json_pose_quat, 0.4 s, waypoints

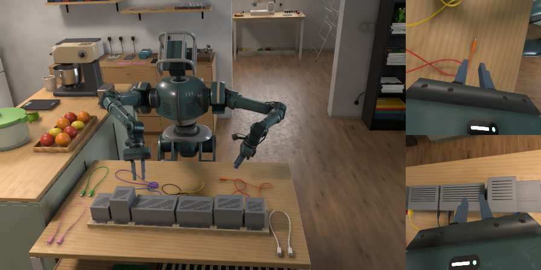R 699 -87 193, 59 13 -79, 17 -98 -3, 25. L 416 315 92, 0 -48 -88, -100 3 -1, 25. Base. Camera 1987 325 1020, -89 -10 -44, -9 100 -4
{"right": {"position": [0.699, -0.087, 0.193], "rotation": [0.044, -0.944, -0.078, -0.318], "gripper": 0.025}, "left": {"position": [0.416, 0.315, 0.092], "rotation": [0.171, 0.675, -0.696, 0.175], "gripper": 0.025}, "base": [0.000, 0.000, 0.000]}

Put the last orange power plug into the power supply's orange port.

{"base": [0.001, -0.027, 0.000]}
